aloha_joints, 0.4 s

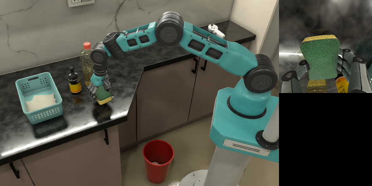R joints -9 61 62 -2 51 -44, 669 107 874, 11 4 -99, 57 81 10, 48, tips 0 -36 122, 19 27 124, 0 26 124, -19 26 124. Camera 208 899 1652, 24 -72 -65, -95 -32 1
[-0.151, 1.064, 1.077, -0.036, 0.886, -0.775, 0.45, 0.000, -0.036, 0.122, 0.019, 0.027, 0.124, 0.000, 0.026, 0.124, -0.019, 0.026, 0.124]

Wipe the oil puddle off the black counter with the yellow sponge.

[-0.100, 1.073, 1.178, -0.038, 0.779, -0.827, 0.30, 0.000, -0.029, 0.121, 0.019, 0.023, 0.123, 0.000, 0.022, 0.123, -0.019, 0.022, 0.123]
